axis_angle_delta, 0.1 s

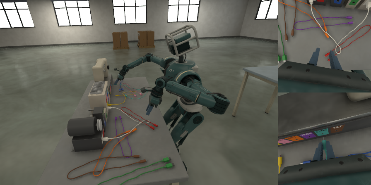R 599 -398 56, 62 0 -79, 0 -100 0, 12. L 358 370 169, 37 -6 -93, -18 -98 0, 33. Base. Camera 479 1109 672, -8 -89 -45, -99 11 -3

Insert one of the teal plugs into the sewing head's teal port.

right position: 1.1 0.1 0.0; rotation: -0.14 -0.29 0.95 0.3; gripper: 0.0
left position: 0.0 0.0 0.0
base: 0.0 0.0 0.0
